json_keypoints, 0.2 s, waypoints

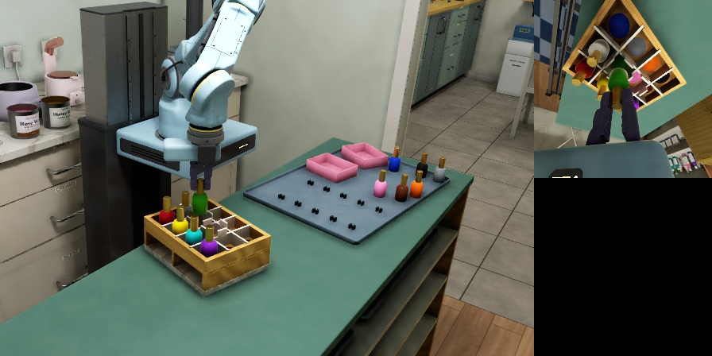R 474 -433 1041, 0 0 -100, 73 68 0, 14. Base. Camera 1105 -1252 1524, -47 78 -41, 84 54 7
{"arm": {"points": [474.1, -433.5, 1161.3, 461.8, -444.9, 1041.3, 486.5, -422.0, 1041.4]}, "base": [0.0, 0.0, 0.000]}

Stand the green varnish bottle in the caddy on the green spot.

{"arm": {"points": [474.0, -432.4, 1149.8, 466.7, -439.3, 1029.8, 481.3, -425.7, 1029.8]}}
